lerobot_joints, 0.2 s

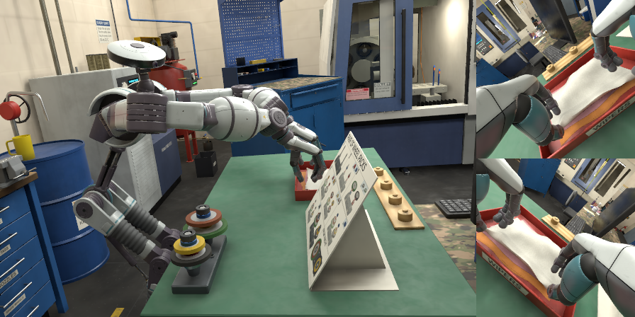R joints -40 119 60 105 67 -47 49, 793 -336 63, 0 0 -100, 100 9 0, 26, tips 21 35 153, 30 81 154, 6 81 154. L joints 117 17 -91 92 52 -72 68, 812 -140 64, 1 0 -100, -98 22 -1, 23, tips 21 -36 153, 30 -80 155, 6 -80 155. Torso joints 388. Base. Camera 668 -1687 546, -9 96 -28, 99 6 -11
{"right_j1.pos": -40.3, "right_j2.pos": 118.6, "right_j3.pos": 60.1, "right_j4.pos": 104.7, "right_j5.pos": 67.5, "right_j6.pos": -47.1, "right_j7.pos": 49.2, "right_grip.pos": 22, "right_thumb_x.pos": 21.3, "right_thumb_y.pos": 34.7, "right_thumb_z.pos": 153.0, "right_index_x.pos": 29.7, "right_index_y.pos": 81.1, "right_index_z.pos": 154.4, "right_middle_x.pos": 6.0, "right_middle_y.pos": 80.8, "right_middle_z.pos": 154.4, "left_j1.pos": 117.4, "left_j2.pos": 17.4, "left_j3.pos": -90.9, "left_j4.pos": 91.8, "left_j5.pos": 52.1, "left_j6.pos": -71.9, "left_j7.pos": 67.7, "left_grip.pos": 20, "left_thumb_x.pos": 21.4, "left_thumb_y.pos": -36.2, "left_thumb_z.pos": 153.4, "left_index_x.pos": 29.8, "left_index_y.pos": -79.6, "left_index_z.pos": 154.7, "left_middle_x.pos": 5.8, "left_middle_y.pos": -80.4, "left_middle_z.pos": 154.8, "t1.pos": 387.6, "forward.pos": 0.0, "left.pos": 0.0, "turn_left.pos": 0.0}

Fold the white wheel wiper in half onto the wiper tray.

{"right_j1.pos": -39.2, "right_j2.pos": 118.0, "right_j3.pos": 61.2, "right_j4.pos": 105.5, "right_j5.pos": 68.8, "right_j6.pos": -48.8, "right_j7.pos": 48.1, "right_grip.pos": 24, "right_thumb_x.pos": 21.3, "right_thumb_y.pos": 32.7, "right_thumb_z.pos": 153.0, "right_index_x.pos": 29.7, "right_index_y.pos": 83.1, "right_index_z.pos": 154.4, "right_middle_x.pos": 6.0, "right_middle_y.pos": 82.4, "right_middle_z.pos": 154.3, "left_j1.pos": 118.4, "left_j2.pos": 17.7, "left_j3.pos": -90.0, "left_j4.pos": 92.6, "left_j5.pos": 53.3, "left_j6.pos": -73.1, "left_j7.pos": 67.4, "left_grip.pos": 24, "left_thumb_x.pos": 21.4, "left_thumb_y.pos": -33.2, "left_thumb_z.pos": 153.4, "left_index_x.pos": 29.8, "left_index_y.pos": -83.6, "left_index_z.pos": 154.7, "left_middle_x.pos": 5.8, "left_middle_y.pos": -83.4, "left_middle_z.pos": 154.8, "t1.pos": 387.5, "forward.pos": 0.1, "left.pos": 0.0, "turn_left.pos": 0.0}
